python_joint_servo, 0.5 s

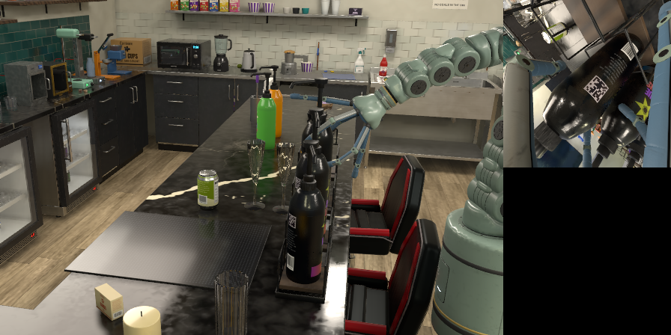R joints -19 -5 -2 30 -15 9 -66, 515 109 1381, 76 8 -64, -10 100 0, 120, tips 0 -66 192, 139 -45 165, 39 53 191, -39 53 191, -138 -45 165. Torso joints 268. Camera 433 1421 1777, 18 -93 -33, -98 -20 2
arm.servo_j([-0.331, -0.081, -0.041, 0.522, -0.253, 0.152, -1.145])
arm.gripper.move(0.120)
arm.move_thumb(0.000, -0.066, 0.192)
arm.move_index(0.139, -0.045, 0.165)
arm.move_middle(0.039, 0.053, 0.191)
arm.move_ring(-0.039, 0.053, 0.191)
arm.move_little(-0.138, -0.045, 0.165)
torso.move(0.268)

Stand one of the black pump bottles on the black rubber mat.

arm.servo_j([-0.322, -0.073, -0.037, 0.516, -0.258, 0.151, -1.149])
arm.gripper.move(0.086)
arm.move_thumb(0.000, -0.052, 0.192)
arm.move_index(0.138, -0.045, 0.166)
arm.move_middle(0.027, 0.037, 0.191)
arm.move_ring(-0.027, 0.037, 0.191)
arm.move_little(-0.138, -0.045, 0.166)
